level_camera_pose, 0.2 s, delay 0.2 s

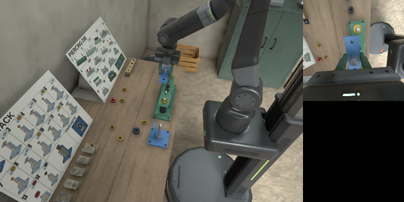R 104 604 812, -1 100 0, 98 1 -21, 40. Base. Camera 775, 4 70 71, 100 -6 0
R526651453499600500598501479040 B500500500

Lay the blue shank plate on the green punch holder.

R530658447500600500598500479029
